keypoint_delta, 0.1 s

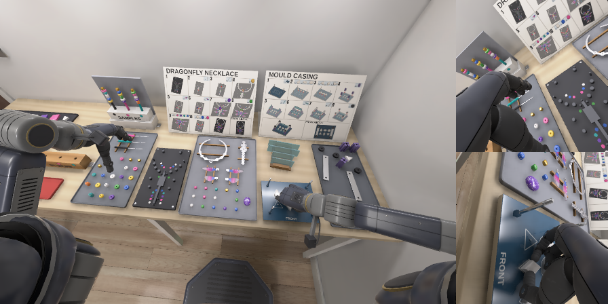R 230 649 246, 25 95 20, -82 10 56, 7, tips 18 31 107, 18 60 107, 7 46 62, -10 43 56, -22 42 50. L -333 433 329, 0 100 0, -9 0 -100, 96, tips 15 12 123, 21 -106 124, 4 -106 125, -13 -107 122, -28 -104 102. Base. Camera 662, 0 80 61, 100 0 0

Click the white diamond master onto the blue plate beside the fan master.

R500501500496500504508498496t501514492i503486493m500500500r500500500l500500500 L500499499
